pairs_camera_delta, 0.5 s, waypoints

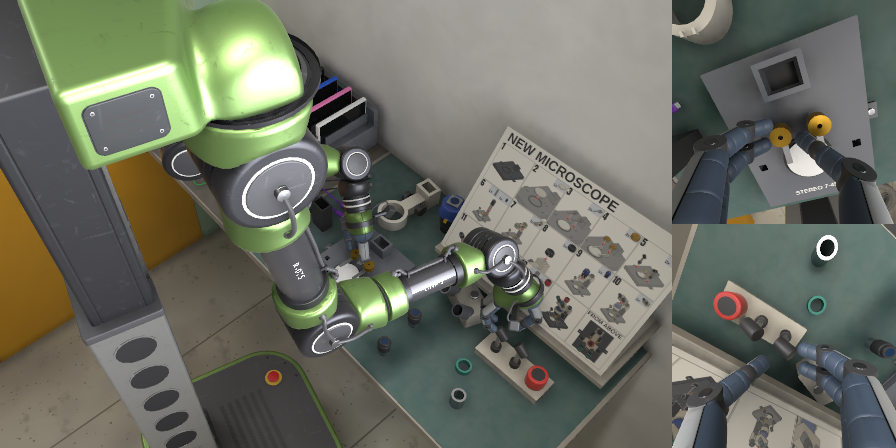R 338 198 1309, 1 63 78, -98 -14 12, 30, tips 0 -24 146, 12 23 147, -12 23 146. L 49 64 1514, 0 62 78, 29 75 -60, 24, tips 0 21 146, 12 -20 147, -12 -20 146. Base. Camera 1991, 0 -63 -78

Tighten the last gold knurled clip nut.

R: position x=+0 y=+0 z=+0 grip=-1 thumb thumb_x=+0 thumb_y=+0 thumb_z=+0 index index_x=+0 index_y=+1 index_z=+0 middle middle_x=+0 middle_y=+0 middle_z=+0 | L: position x=+0 y=+3 z=+3 rotation rx=-0.2 ry=-3.8 rz=-5.3 grip=-1 thumb thumb_x=+0 thumb_y=+0 thumb_z=+0 index index_x=+0 index_y=+0 index_z=+0 middle middle_x=+0 middle_y=+1 middle_z=+0 | base forward=+0 left=+0 turn_left=+0.0
